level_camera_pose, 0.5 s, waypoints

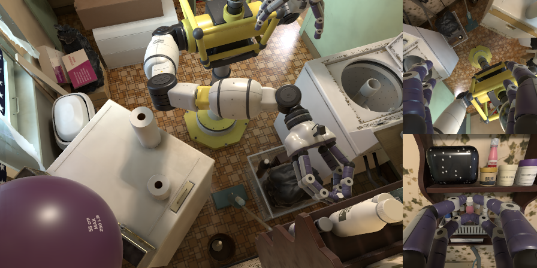R 401 853 183, 31 7 -95, -95 0 -31, 14, tips 29 -20 234, 29 20 234, -29 10 233, -29 -10 233. L 346 845 858, 0 100 0, -98 0 18, 202, tips 29 117 235, 29 -117 235, -29 -117 235, -29 117 235. Camera 1452, 0 91 41, 100 0 0
R600713296531507405405500469014t500500500i500500500m500500500r500500500 L587711464500600500402500518202t500500500i500500500m500500500r500500500

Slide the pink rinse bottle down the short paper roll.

R595706312530528409405500468000t500512495i500482493m500484492r500516492
